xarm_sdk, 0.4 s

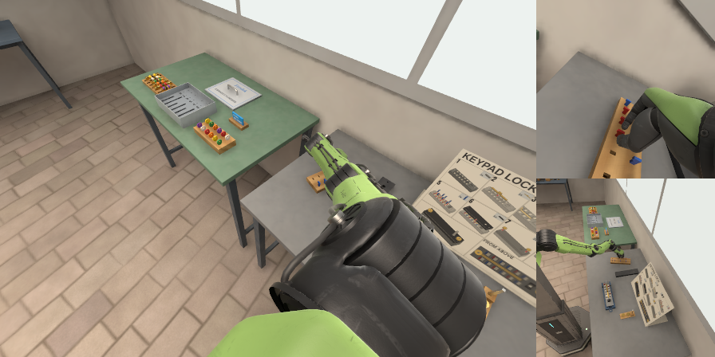R 350 -696 46, -2 -7 -100, -37 -92 7, 4, tips 15 33 124, 16 60 126, 6 44 74, -10 40 66. Base. Head -46 52. Camera 102 -54 768, 43 -45 -78, -72 -70 0
arm.set_servo_cartesian([349.6, -696.0, 46.3, 175.9, -0.3, -22.1])
arm.set_gripper_position(34)
arm.move_thumb(15.0, 33.0, 124.2)
arm.move_index(15.7, 60.2, 125.6)
arm.move_middle(6.4, 43.5, 74.1)
arm.move_ring(-9.9, 40.0, 65.8)
base.move(0.0, 0.0, 0.0)
head.move(-45.8, 51.6)

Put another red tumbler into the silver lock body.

arm.set_servo_cartesian([349.9, -697.0, 41.4, 175.8, -0.3, -22.1])
arm.set_gripper_position(31)
arm.move_thumb(15.1, 32.9, 124.2)
arm.move_index(15.5, 60.6, 125.4)
arm.move_middle(6.3, 43.6, 73.7)
arm.move_ring(-9.9, 40.0, 65.9)
base.move(-0.1, 0.0, 0.0)
